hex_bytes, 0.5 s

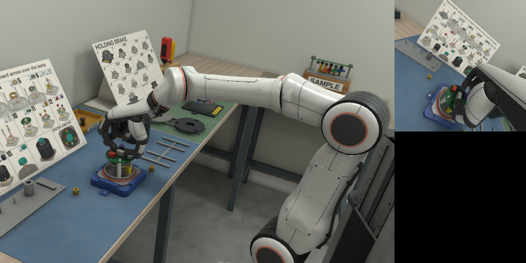R -145 543 867, -6 100 3, -91 -7 41, 13, tips 24 42 154, 24 91 157, 9 62 94, -14 58 83, -31 57 75. Base. Camera 1489, 6 45 89, 99 -14 0

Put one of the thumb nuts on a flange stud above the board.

AA99296D57FB7F78A5E967FF80C8008008008008008088858047F388580A7F287E800800800
